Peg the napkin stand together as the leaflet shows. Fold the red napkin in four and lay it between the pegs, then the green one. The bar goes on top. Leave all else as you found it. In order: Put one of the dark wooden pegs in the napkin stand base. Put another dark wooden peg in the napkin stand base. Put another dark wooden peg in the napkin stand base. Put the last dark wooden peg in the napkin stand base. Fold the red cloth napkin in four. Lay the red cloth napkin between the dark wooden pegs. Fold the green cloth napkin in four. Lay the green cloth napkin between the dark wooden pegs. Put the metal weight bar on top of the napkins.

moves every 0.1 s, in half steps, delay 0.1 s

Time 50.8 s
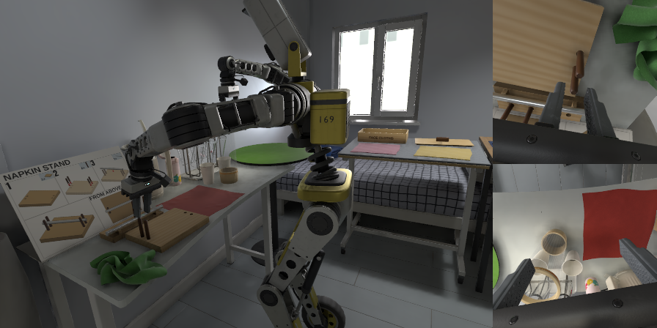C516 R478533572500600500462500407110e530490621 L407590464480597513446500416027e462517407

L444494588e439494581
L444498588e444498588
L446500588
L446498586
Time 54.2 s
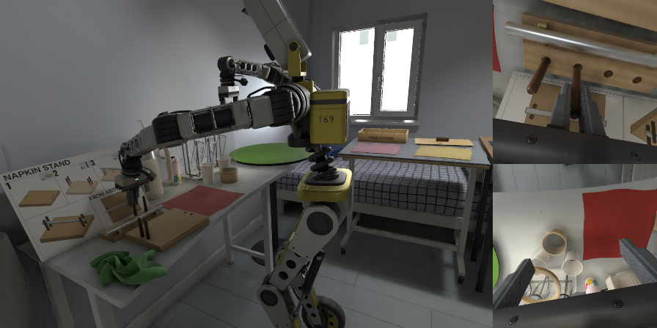C516 R478533572500600500462500407110e530490621 L385596502480597513446500416011e444522444

L584476505e509468449
L598494507e510478455
L600500508
L600504508
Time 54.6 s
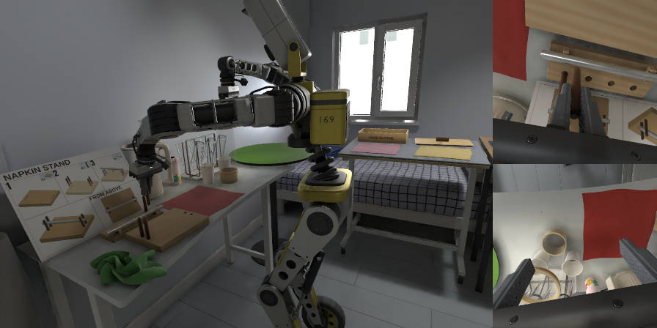C516 R478533572500600500462500407110e530490621 L403591503479597513446499416011e446516434

L600504508
L596504507
L586508507e501496492
L556522504
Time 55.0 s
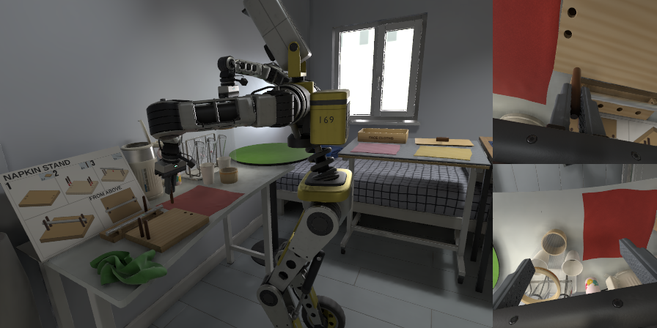C516 R478533572500600500462500407110e530490621 L425592505480597513446500416011e448516430

L526532503
L508524501
hold
hold
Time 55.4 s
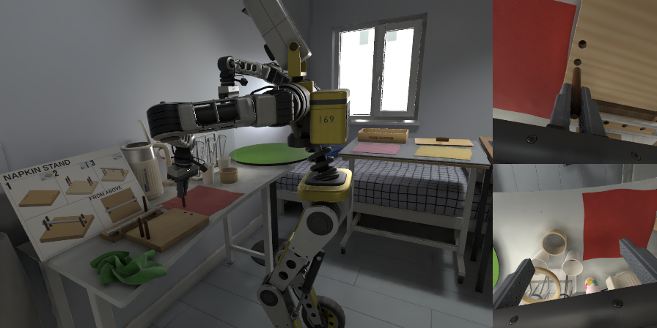C516 R478533572500600500462500407110e530490621 L430597505480597513446500416011e447518431

hold
L502512500502500500500
L502524500
L502528500
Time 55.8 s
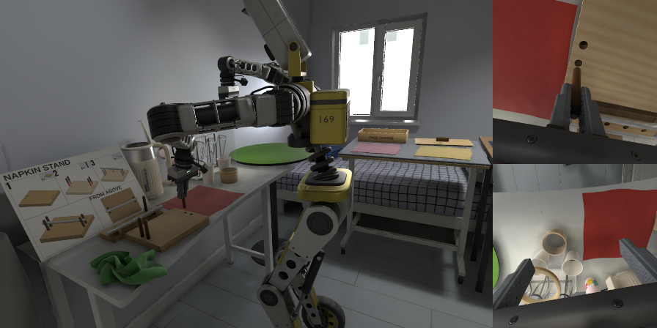C516 R478533572500600500462500407110e530490621 L430599505480597513446500416011e447519431

L500524500
L500522500
L500522500
L502524500
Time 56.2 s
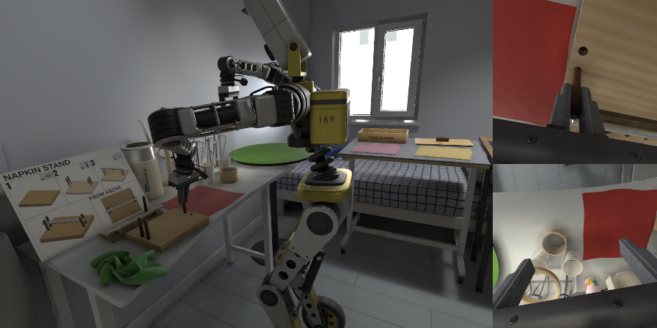C516 R478533572500600500462500407110e530490621 L430604505480597513446500416011e447522432

L500520502
L500512500
L500504500
hold
hold
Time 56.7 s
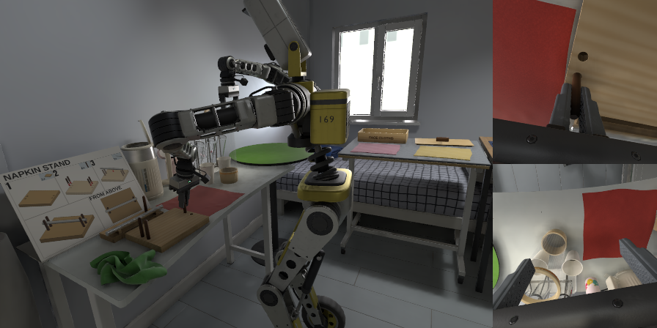C516 R478533572500600500462500407110e530490621 L430607505480597513446500416011e447523432

L500500500
hold
hold
hold
L500500500500500500515
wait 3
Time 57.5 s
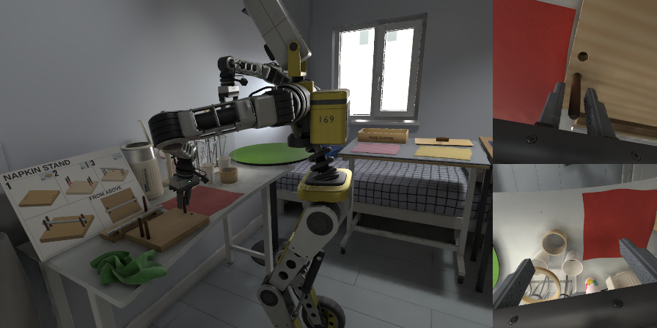C516 R478533572500600500462500407110e530490621 L430607505480597513446500416026e447523432

L500494500
L500476500
L498450502
L496422501
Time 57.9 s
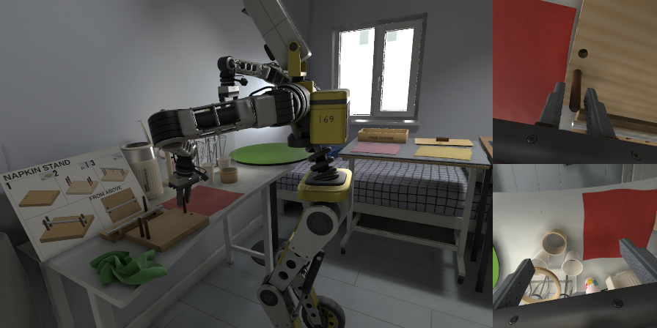C516 R478533572500600500462500407110e530490621 L430601505480597513446500416026e447521431

L477418504500500500503
L441446512e494474511
L410476517e491486531
L395490520e487498540
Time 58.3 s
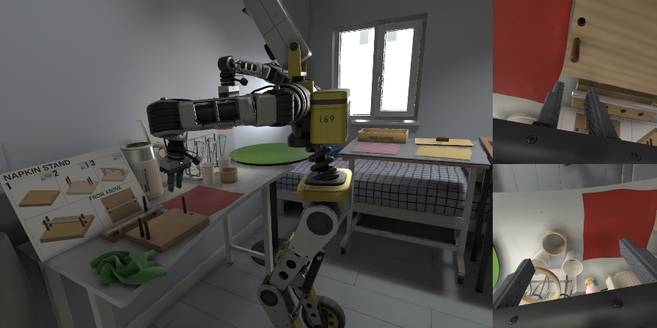C516 R478533572500600500462500407110e530490621 L419589507480597513446500416029e447515433

L395494520e485504548
L397498518
L405498518500500502503
L427500513
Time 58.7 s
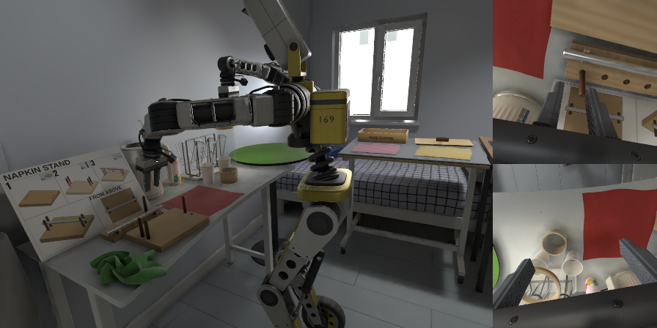C516 R478533572500600500462500407110e530490621 L396588512480597513446501416032e444517445

L452500508
L479500502
hold
hold
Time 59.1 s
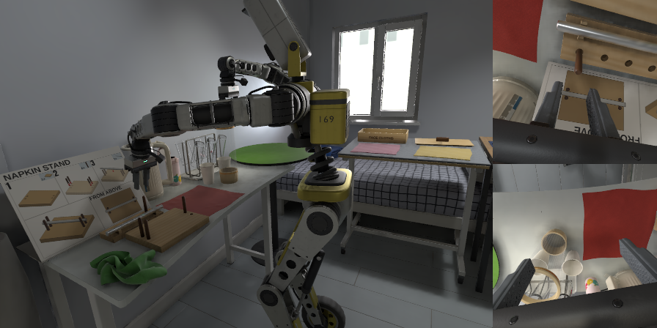C516 R478533572500600500462500407110e530490621 L390588513480597513446500416032e444519449

hold
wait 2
L498516500
L498532500
L498546500
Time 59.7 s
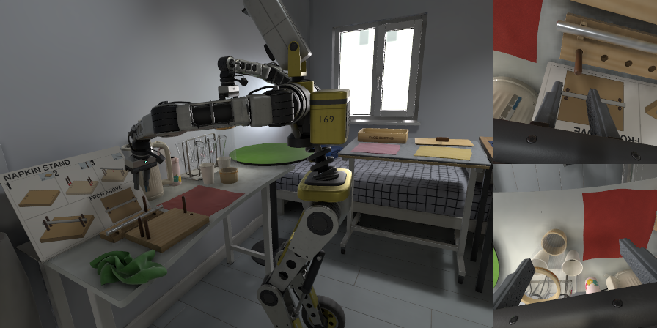C516 R478533572500600500462500407110e530490621 L390590513479597513446500416032e444520450

L498550500500502500500
L500550500e502520511
L500546500500500500500e502518511
L500542500e502520513
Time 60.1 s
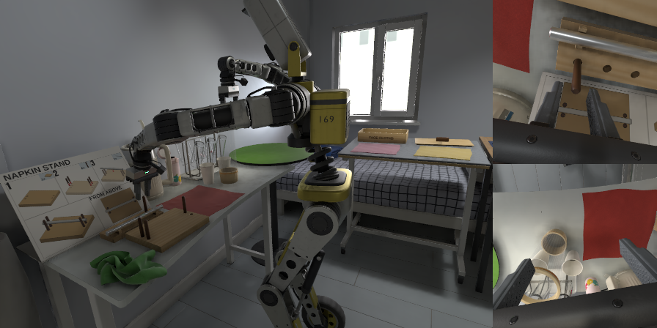C516 R478533572500600500462500407110e530490621 L390601513480597513445500416032e444525452

L500536500
L498520500
hold
hold
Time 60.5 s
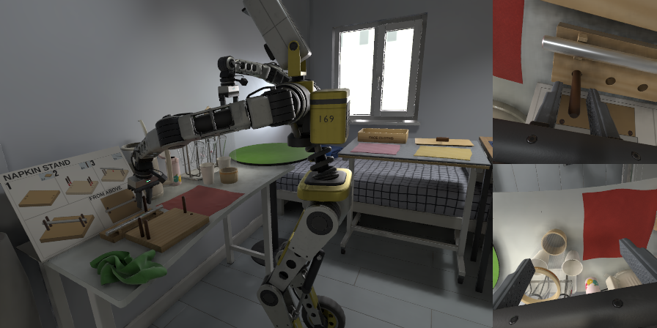C516 R478533572500600500462500407110e530490621 L390607513480597513446500416032e444528454

L502498500500500500468
hold
hold
hold
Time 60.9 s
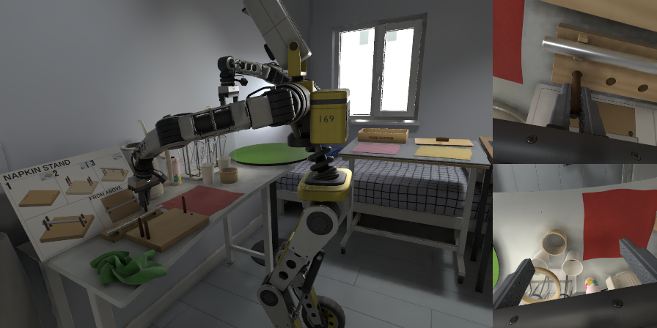C516 R478533572500600500462500407110e530490622 L390607513480597513446500416011e444528453

hold
hold
L500476500
L500450500
L511422498
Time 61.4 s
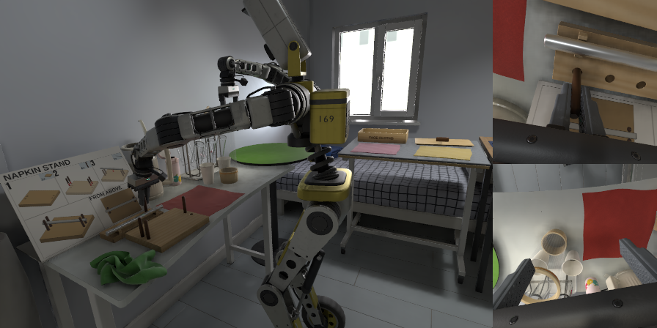C516 R478533572500600500462500407110e530490622 L390601513479597513446500416011e444525452

L529410495
L561424490e503448446
L590450487e511456439
L606468484e512472443
